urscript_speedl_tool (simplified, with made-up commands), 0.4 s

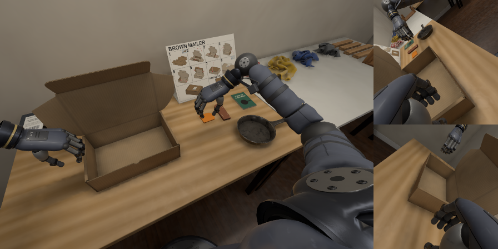R 86 448 461, -7 100 -2, -97 -7 -24, 34, tips 15 22 124, 21 72 125, 4 71 125, -13 72 122, -27 74 109. L -360 437 243, 0 100 0, -92 0 -40, 33, tips 14 -23 124, 20 -71 125, 4 -71 125, -13 -72 122, -28 -74 109. Base. Head -26 48. Camera 1380, 0 74 67, 100 0 0

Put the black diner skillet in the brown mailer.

right: speedl(in_tool([0.000, 0.000, 0.000, 0.00, 0.00, 0.00]), a=5)
right: rq_move(7)
right: set_thumb([0.000, -0.079, 0.000])
right: set_index([0.005, 0.083, -0.002])
right: set_middle([0.005, 0.083, 0.001])
right: set_ring([0.006, -0.082, -0.113])
right: set_little([0.016, -0.086, -0.070])
left: speedl(in_tool([0.000, 0.000, 0.000, 0.00, 0.00, 0.00]), a=5)
left: rq_move(166)
left: set_thumb([0.000, 0.000, 0.000])
left: set_index([0.000, 0.000, 0.000])
left: set_middle([0.000, 0.000, 0.000])
left: set_ring([0.000, 0.000, 0.000])
left: set_little([0.000, 0.000, 0.000])
set_base([0.000, 0.000, 0.000])
set_head([0.00, 0.00])
